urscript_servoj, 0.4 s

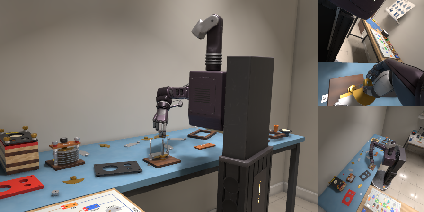R joints 77 34 -87 132 92 -61 -24, 278 26 131, 3 -1 -100, -48 88 -2, 17, tips 12 23 105, 20 53 105, 5 54 105, -8 33 51, -17 31 48. Torso joints 645. Base. Camera -517 1033 455, 63 -77 -15, -77 -63 1
servoj([1.3507, 0.5973, -1.5162, 2.3098, 1.6132, -1.0594, -0.4240])
rq_move(200)
set_thumb([0.012, 0.023, 0.105])
set_index([0.020, 0.053, 0.105])
set_middle([0.005, 0.054, 0.105])
set_ring([-0.008, 0.033, 0.051])
set_little([-0.017, 0.031, 0.048])
set_torso([0.645])
set_base([0.000, 0.000, 0.0000])

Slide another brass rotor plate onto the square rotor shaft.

servoj([1.3260, 0.6007, -1.5650, 2.2998, 1.5639, -1.0276, -0.4400])
rq_move(248)
set_thumb([0.013, 0.034, 0.102])
set_index([0.019, 0.047, 0.104])
set_middle([0.005, 0.049, 0.104])
set_ring([-0.008, 0.033, 0.050])
set_little([-0.016, 0.032, 0.048])
